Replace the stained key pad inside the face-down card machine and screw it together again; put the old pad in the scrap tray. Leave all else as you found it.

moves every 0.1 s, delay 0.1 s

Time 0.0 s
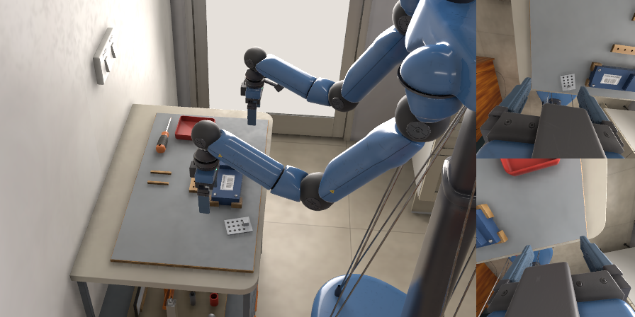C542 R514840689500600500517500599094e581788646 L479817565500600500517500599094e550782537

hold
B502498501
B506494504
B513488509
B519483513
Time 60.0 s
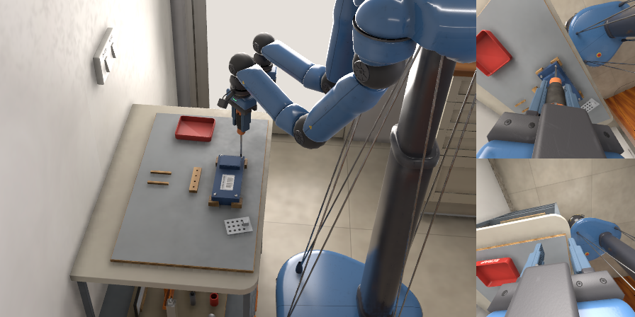C542 R522843715500600500599500490050e576783657 L502820648500600500541500409033e550771584

L500506500500511500500
L501505500
hold
hold
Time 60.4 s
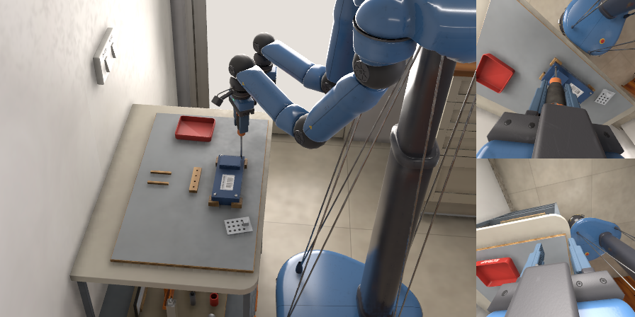C542 R522843715500600500599500490050e576783657 L502821648500600500537500407033e550771584

hold
L500502500500476500500
L500502499500451500500
L500502499500443500500
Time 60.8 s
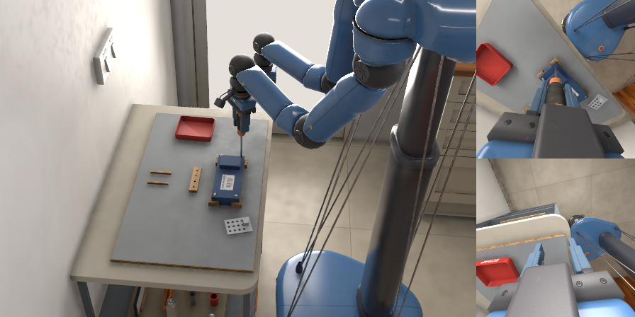C542 R522843715500600500599500490050e576783657 L502821648500600500575500434033e550771584

L500502499500442500500
L500502499500443500500
L500502499500443500500
L500502500500442500500
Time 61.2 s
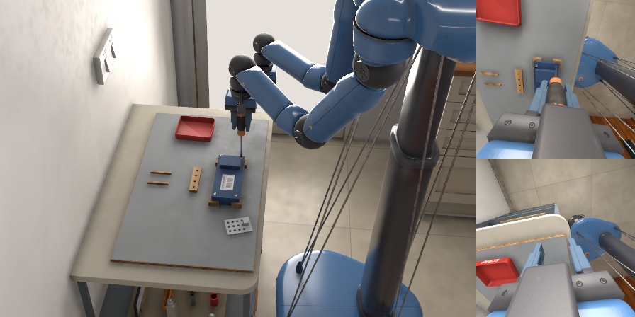C542 R522843715500600500599500490050e576783657 L503821648500600500600500503033e550771584

L500502500500442501500
L501502500500442501500
L500502500500442500500
L500502500500442500500
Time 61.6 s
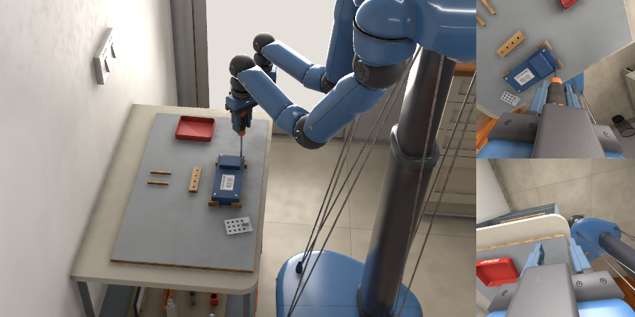C542 R522843715500600500599500490050e576783657 L503821648500600500562500579033e550771584

L500502500500442500500
L500502500500443501500
L500502499500443501500
L500502499500442501500
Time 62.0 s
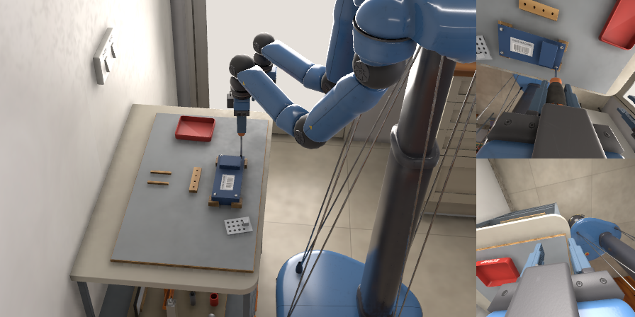C542 R522843715500600500599500490050e576783657 L503821648500600500469500595033e550771584

L500502500500442500500
L500502500500442500500
L500502500500442500500
L500502500500443500500
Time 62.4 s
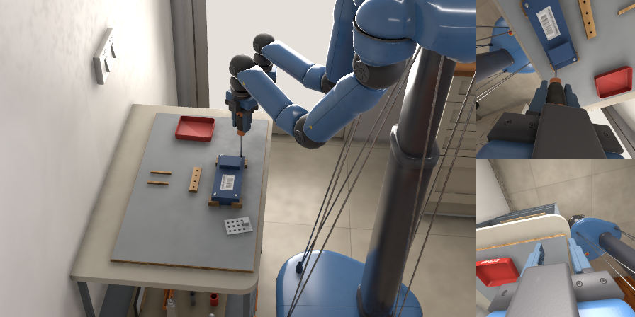C542 R522843715500600500599500490050e576783657 L503821648500600500412500547033e550771584

L500502500500443500500
L500502500500442501500
L500502499500446500500
L500498499500466500500
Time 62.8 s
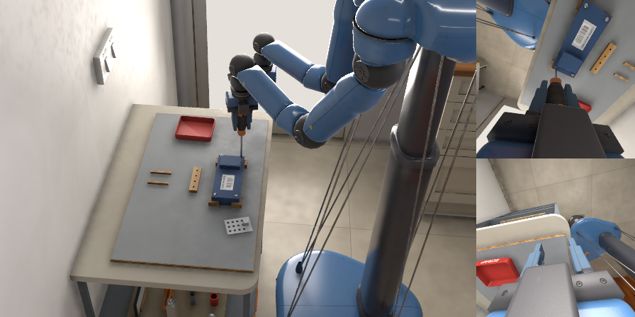C542 R522843715500600500599500490050e576783657 L503821648500600500406500466033e550771584

L500495500500492500500
L500495500500522500500
L500497500500545500500
L501499499500554500500
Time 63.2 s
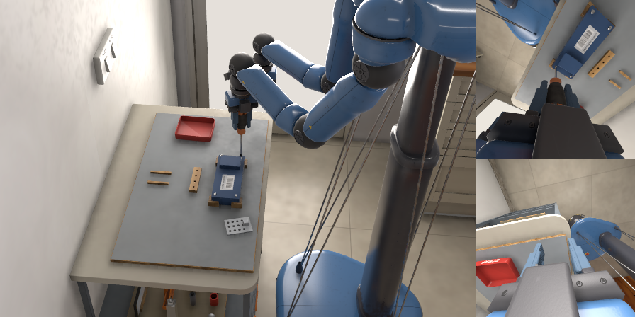C542 R522843715500600500599500490050e576783657 L503819648500600500400500502033e550771584

L501500499500556500500
L501500500500556500500
L500500500500556500500
L500499500500557500500
